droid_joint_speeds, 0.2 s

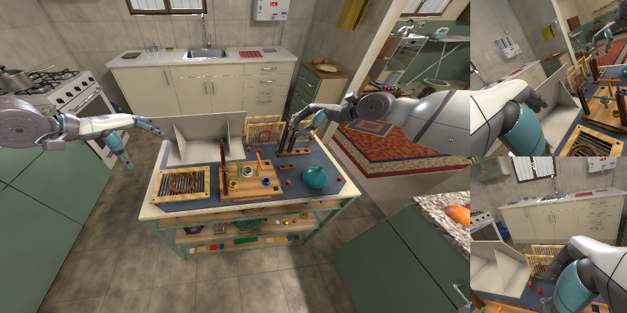R joints 100 87 -83 112 100 -30 37, 671 -394 241, 8 64 -76, 99 -13 0, 34, tips 22 31 153, 29 86 155, 6 85 155. L joints 115 72 -91 122 90 -36 10, 646 181 280, 8 -29 -95, -72 65 -25, 119, tips 21 14 152, 30 -130 154, 6 -130 154. Torso joints 452. Base. Head -14 46. Camera 208 -19 630, 68 -16 -72, -24 -97 0

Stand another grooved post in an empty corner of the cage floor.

[-0.05, -0.07, 0.15, -0.56, 0.74, -0.26, -0.89, 0.71, 0.000, 0.000, 0.000, 0.000, 0.000, 0.000, 0.000, 0.000, 0.000, 0.00, 0.00, 0.00, 0.00, 0.00, 0.00, 0.00, 0.00, 0.000, 0.000, 0.000, 0.000, 0.000, 0.000, 0.000, 0.000, 0.000, 0.000, 0.000, 0.000, 0.00, 0.00, 0.00]
